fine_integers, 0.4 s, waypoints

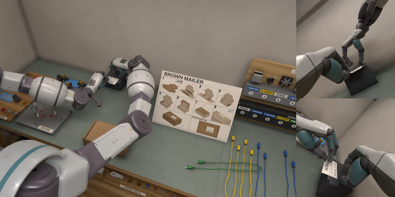R 984 10 106, 29 34 -89, 22 89 41, 33, tips 21 32 153, 30 85 154, 6 85 154. L 907 57 89, 83 -1 -55, -55 0 -83, 0, tips 23 -50 152, 32 -64 154, 6 -63 154. Base. Camera -114 -557 1009, 70 23 -68, 33 -94 3
98368,991,10587,4082,28078,5627,3296,2102,3174,15256,3001,8513,15435,588,8506,15424,90716,5709,8949,-16280,16291,-8835,0,2332,-4999,15231,3185,-6375,15443,638,-6261,15388,0,0,0

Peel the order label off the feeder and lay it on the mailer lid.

98575,1088,8392,4114,28127,5813,5325,2717,1145,15465,2998,8518,15433,587,8524,15430,91511,5483,9535,-16294,16348,-8812,0,2565,-8008,13859,2864,-4289,14434,690,-5392,14925,0,-2,-1
